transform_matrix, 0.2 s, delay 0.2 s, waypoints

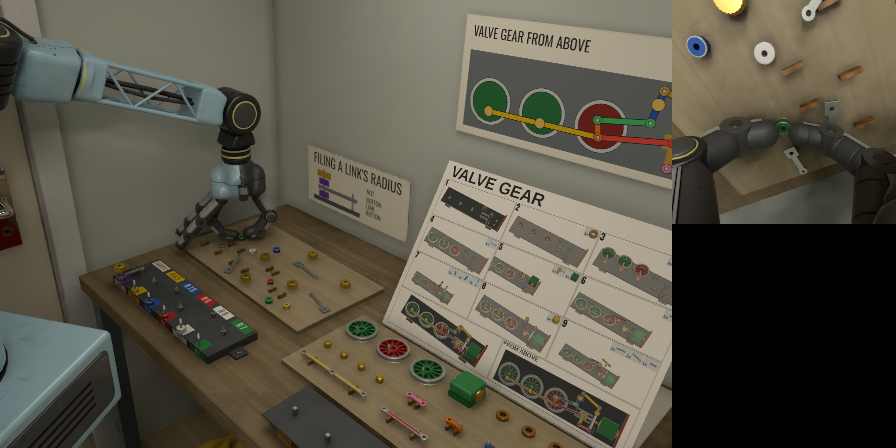R 856 60 16, 0 0 -100, -47 88 0, 8, tips 0 -17 158, 30 125 157, 0 14 160, -30 125 157. Base. Camera -212 -430 612, 87 23 -44, 26 -97 1
matrix: -0.885 -0.466 -0.002 0.856 -0.466 0.885 0.001 0.060 0.001 0.002 -1.000 0.016; gripper: 0.008; thumb: 0.000 -0.017 0.158; index: 0.030 0.125 0.157; middle: 0.000 0.014 0.160; ring: -0.030 0.125 0.157
base: 0.000 0.000 0.000

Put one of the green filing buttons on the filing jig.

matrix: -0.880 -0.475 0.000 0.852 -0.475 0.880 0.005 0.059 -0.002 0.004 -1.000 0.021; gripper: 0.000; thumb: 0.000 -0.016 0.157; index: 0.030 0.118 0.162; middle: 0.000 0.010 0.158; ring: -0.030 0.119 0.162
base: 0.000 0.000 -0.001
